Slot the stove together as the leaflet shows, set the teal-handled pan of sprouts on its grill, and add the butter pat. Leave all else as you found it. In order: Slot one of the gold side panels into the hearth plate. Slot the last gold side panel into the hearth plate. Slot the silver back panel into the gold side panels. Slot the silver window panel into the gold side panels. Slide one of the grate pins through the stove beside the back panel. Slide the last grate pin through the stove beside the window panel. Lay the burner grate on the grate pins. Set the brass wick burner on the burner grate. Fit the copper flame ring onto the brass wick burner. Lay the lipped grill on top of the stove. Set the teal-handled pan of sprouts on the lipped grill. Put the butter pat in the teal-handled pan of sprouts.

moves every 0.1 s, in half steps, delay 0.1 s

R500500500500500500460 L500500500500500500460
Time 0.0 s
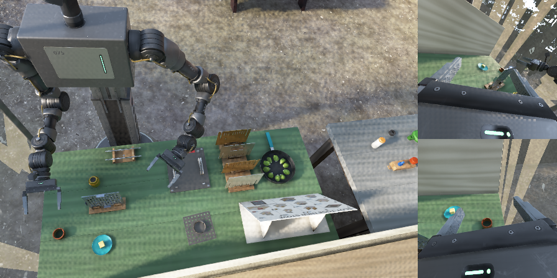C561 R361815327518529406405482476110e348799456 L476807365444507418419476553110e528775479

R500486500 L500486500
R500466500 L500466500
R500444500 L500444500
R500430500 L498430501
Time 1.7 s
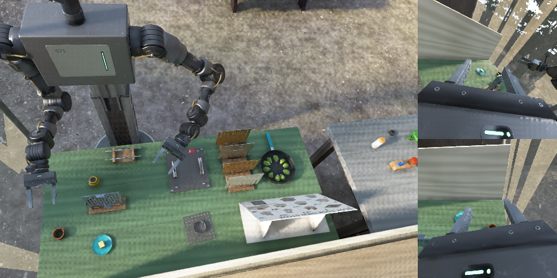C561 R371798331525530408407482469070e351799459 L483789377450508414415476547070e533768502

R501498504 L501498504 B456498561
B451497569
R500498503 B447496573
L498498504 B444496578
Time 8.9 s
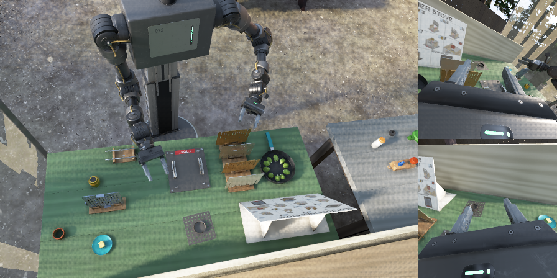C561 R474797363541529414414482452070e431799483 L576789429467507406408476531070e604769556

B502503437
B502503441
L501500502 B501503447
B501503452
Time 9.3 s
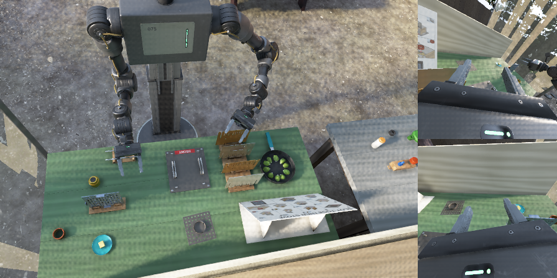C561 R446797366525529408407482469070e426799492 L558789412450507414415476547070e609769532

B501503459
B501503465
R502500499 B501503472
B501503478
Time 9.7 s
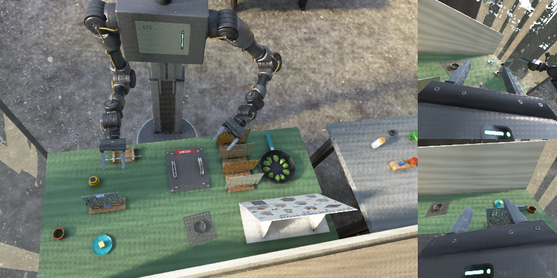C561 R426797371512529405403482482070e423799499 L543789402439507421422476558070e610769512

L501500502 B500503485
R503498500 B500503491
hold
hold
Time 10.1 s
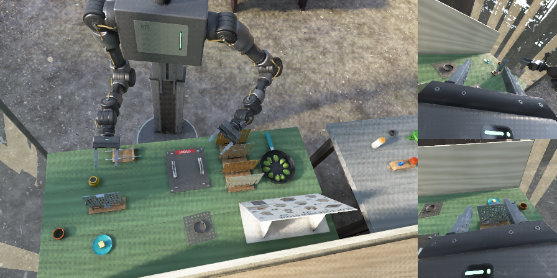C561 R420797373508529405403482486070e423799501 L539789399436507424425476561070e610768508

hold
L502500499
hold
hold
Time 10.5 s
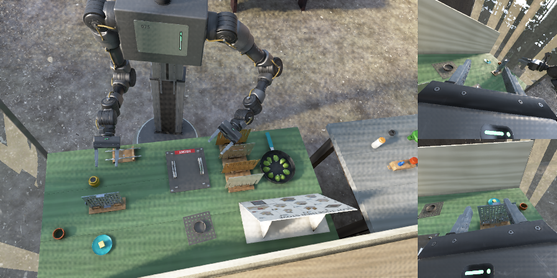C561 R421797373508529405403482486070e423799501 L539789399436507424425476561070e610768508

hold
R512488495496496508500 L510498499505500493500 B500500500
R525478492492490515500 L521498497511502485500
R540464485487484524500 L535496494517504477500
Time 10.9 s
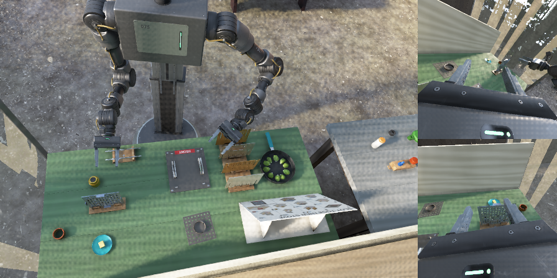C561 R422796372509528404404478485070e423799500 L540789399436510424424476561070e610768508

R545460482485482529500 L540496492519504473500
R550454481482480531500 L546496492521504469500
R551454483482480531500 L546496492522506468500
R551454483483478533500 L547494494524506469500
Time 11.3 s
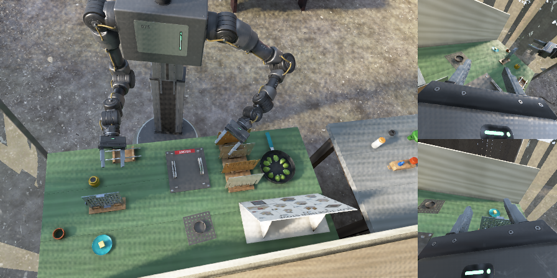C561 R431788369516520403412459477070e422799497 L548788398438532429422483560070e620755502

R550454481483478533500 L547494494524506469500
R551456483483478533500 L547494494524504469500
R551456483482480531500 L547494494522504468500
R552456484480480532500 L549494495522504468500
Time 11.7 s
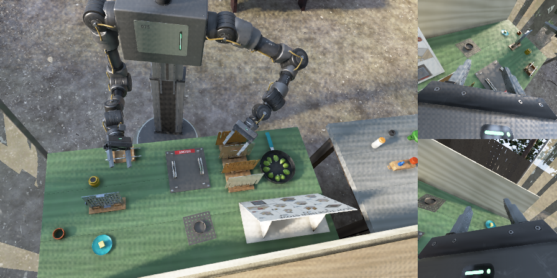C561 R442778365527513405430435471070e419799490 L559787396446558439421491561070e629737491

R551456486480480532500 L550494497522506468500
R548460488480482532500 L550494497522506471500
R546464492480482532500 L547494497521504472500
R544468497479482531500 L539494496517502477500
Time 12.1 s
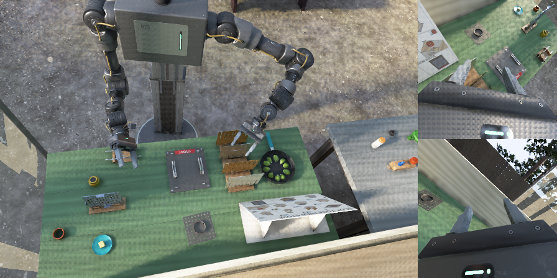C561 R451771363535508407447419473070e417798484 L568786396456574449422497562070e630732485

R543470501478484532500 L527496498514502483500
R538474505476486531500 L514498498509502489500
R538478507476486531500 L506498500
R537480510476488531500
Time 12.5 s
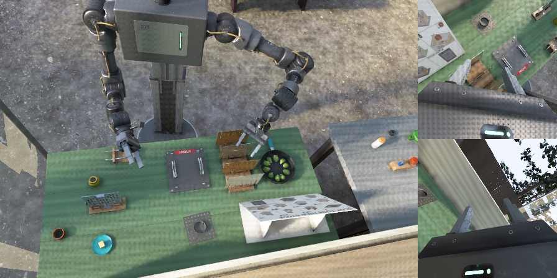C561 R459765363544503410469407482070e414797480 L573785395464582456423500563070e629731478

R537480510475488532500
R536482511473488530500
R536482511473488530500
R536482511473488530500
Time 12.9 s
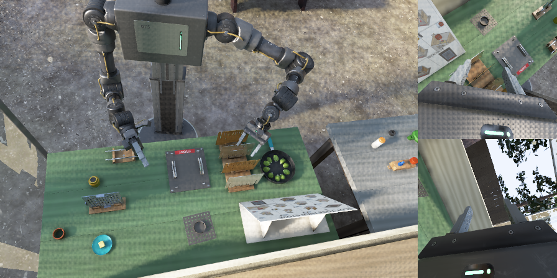C561 R466762365551498414490401497070e411797477 L573785395464582456423500563070e628731478

R536480511475488532500
R536482511475486532500
R536482511476486531500
R536482511475488529500
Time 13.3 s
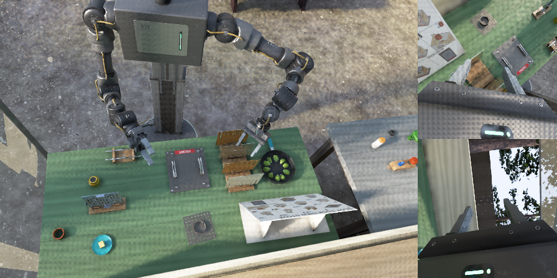C561 R474758367559495419511402515070e408796473 L573785395464582456423500563070e628731478

R536482511473488530500
R536482511473488530500
R536484511475488532500
R536484511476488531500
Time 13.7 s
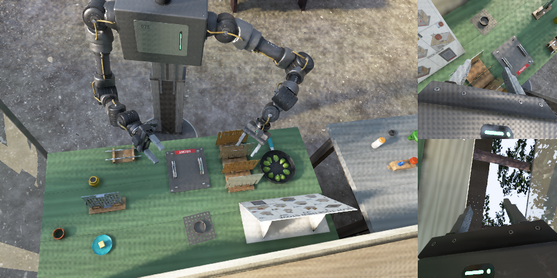C561 R481755370566494425529410533070e406794468 L573785395464582456423500563070e628731478

R536484511475488532500
R536484511475488532500
R536484511475488532500
R536486511476486531500
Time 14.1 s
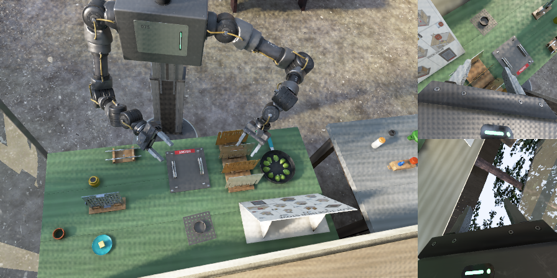C561 R488752372573497432544426550070e403791461 L573785395464582456423500563070e628731478

R536486511473486530500
R533486511473488530500
R533486511473488530500
R530488511475488529500
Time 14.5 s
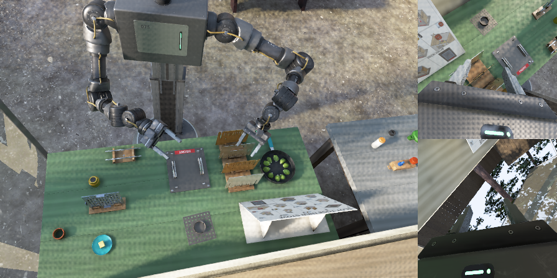C561 R495749374579501438553446566070e402787453 L573785395464582456423500563070e628731478

R529492512473486530500
R523496512473486530500
R518500511472486529500
R511506509472486526500e478472468
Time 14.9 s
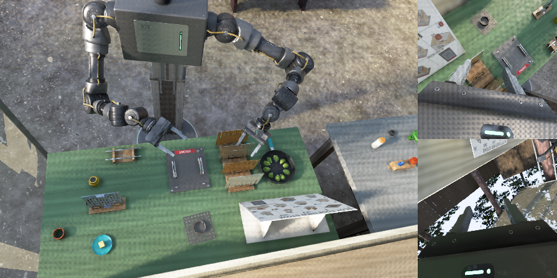C561 R500747376583507445555471578070e400781445 L573785395464582456423500563070e628731478

R508510509471486527500
R505512509471486527500
R502514509473486523500
R500510506483490514500
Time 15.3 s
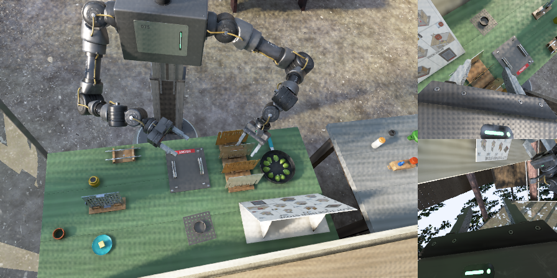C561 R502750378586512451550497587070e396776440 L573785395464582456423500563070e628731478

R500504503492496506500
hold
hold
hold
R500506503489494509500
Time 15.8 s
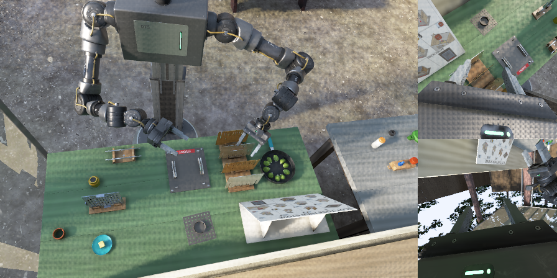C561 R502750379587514453547504588070e395775438 L573785395464582456423500563070e628731478

R500514506477488519500
R499518508471486525500
R499516508470486526500
R499516508471484527500
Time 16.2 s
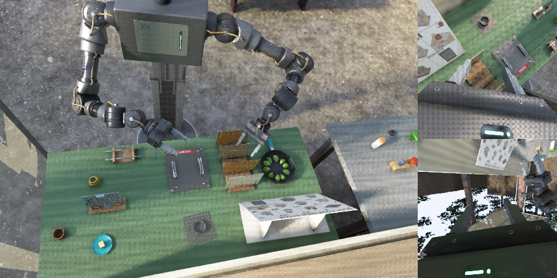C561 R502753379588517456541520589070e392772436 L573785395464582456423500563070e628731478

R499516508470484526500
R501518510471484525500
R499520508471486525500
R498518507471486527500
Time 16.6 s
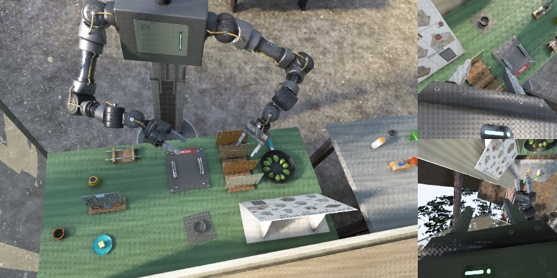C561 R502756381589524461526543586070e390768433 L573785395464582456423500563070e628731478

R498518507471486527500
R498516507470484526500
R499518508470484526500
R499518508471484525500
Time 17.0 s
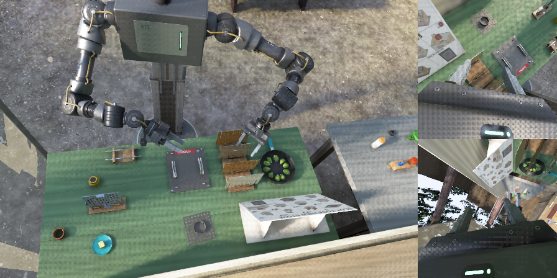C561 R502760383587533464506566575070e387762428 L573785395464582456423500563070e628731478

R498518507471484525500
R498518507470486526500
R500516506470486526500
R498518507471486527500
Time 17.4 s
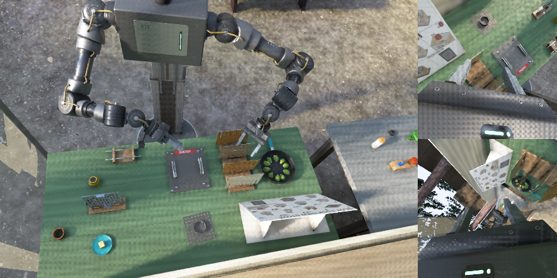C561 R502763384585540466489578562070e387759426 L573785395464582456423500563070e628731478

R497518505472484526500
R494518505471484525500
R490518503472484526500
R484516500472482526500
